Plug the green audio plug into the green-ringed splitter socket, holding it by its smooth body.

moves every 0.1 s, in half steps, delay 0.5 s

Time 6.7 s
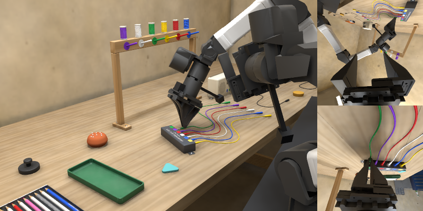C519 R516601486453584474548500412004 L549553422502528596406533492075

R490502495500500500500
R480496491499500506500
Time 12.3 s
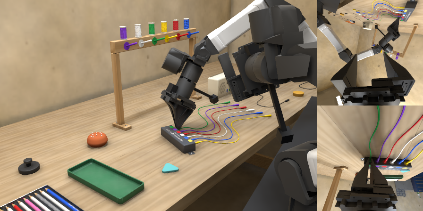C519 R511601484454585475547500412004 L549553422502528596406533492075

hold
R499496498
R501476502
R507454503499500503508
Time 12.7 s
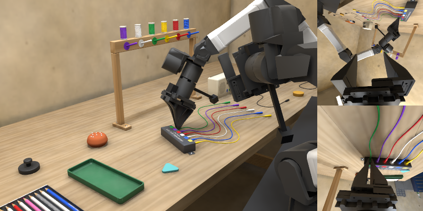C519 R511601484453585475547500412009 L549553422502528596406533492075

R518430510499500503500
R527408516499500503516
R534394521499500503500
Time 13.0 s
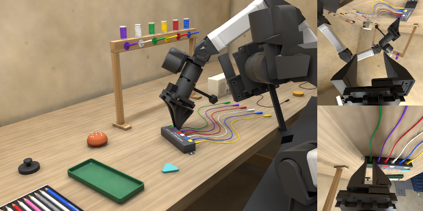C519 R510601484453584475547501412016 L549553422502528596406533492075

R532400518499500503510
R527418514
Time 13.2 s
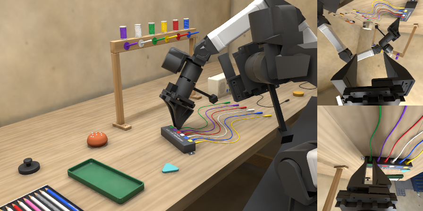C519 R511600484453585475547501412016 L549553422502528596406533492075

R519446507
R509470504
